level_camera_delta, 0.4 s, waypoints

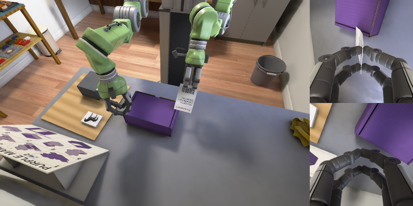R -145 488 332, 9 99 -14, 97 -6 24, 0, tips 18 -6 145, 18 4 145, -18 5 145, -18 -5 145. L 121 486 434, -14 86 -50, 11 51 85, 0, tips 19 9 143, 18 -6 143, -18 -7 143, -18 7 143. Base. Camera 645, -3 81 59, 100 4 0

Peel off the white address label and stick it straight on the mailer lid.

R500500500t500499500i500500499m500500499r500500499 L498494499499501499500t500497499i500505499m500505498r500495499 B500500500
